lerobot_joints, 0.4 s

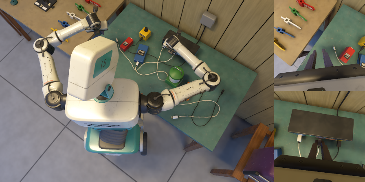R joints 82 69 -86 110 -114 83 76, 491 -388 825, 28 -19 -94, -55 -84 0, 16. L joints 92 25 -83 88 -107 91 71, 578 112 912, 34 6 -94, 16 -99 0, 26. Torso joints 276. Base. Camera -240 -193 2095, 33 4 -94, 4 -100 -3
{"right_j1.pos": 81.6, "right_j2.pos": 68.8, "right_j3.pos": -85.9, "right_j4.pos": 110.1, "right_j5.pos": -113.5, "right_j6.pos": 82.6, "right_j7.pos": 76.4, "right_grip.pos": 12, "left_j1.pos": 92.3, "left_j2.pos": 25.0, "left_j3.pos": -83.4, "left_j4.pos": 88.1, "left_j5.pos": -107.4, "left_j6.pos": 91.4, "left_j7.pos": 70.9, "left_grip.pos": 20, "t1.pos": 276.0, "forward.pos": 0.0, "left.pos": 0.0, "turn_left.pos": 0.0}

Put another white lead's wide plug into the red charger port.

{"right_j1.pos": 81.4, "right_j2.pos": 67.8, "right_j3.pos": -85.8, "right_j4.pos": 107.2, "right_j5.pos": -114.4, "right_j6.pos": 81.5, "right_j7.pos": 74.8, "right_grip.pos": 0, "left_j1.pos": 92.2, "left_j2.pos": 24.8, "left_j3.pos": -83.5, "left_j4.pos": 87.8, "left_j5.pos": -107.4, "left_j6.pos": 91.4, "left_j7.pos": 70.8, "left_grip.pos": 20, "t1.pos": 275.9, "forward.pos": 0.0, "left.pos": 0.0, "turn_left.pos": 0.0}
